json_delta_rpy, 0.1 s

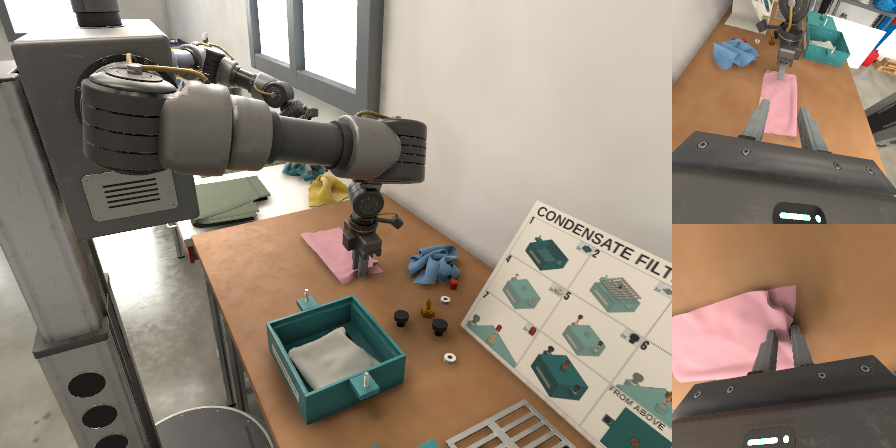R 500 -24 834, 0 10 -100, 1 -100 -10, 19. L 497 239 1009, -1 -87 -50, -100 1 0, 40. Base. Camera 81 -813 1454, 36 80 -48, 91 -41 0

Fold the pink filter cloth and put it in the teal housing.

{"right": {"position": {"x": 0.4, "y": 0.8, "z": 0.1}, "rotation": {"roll": 0.3, "pitch": -0.2, "yaw": 0.0}, "grip": 0.15}}
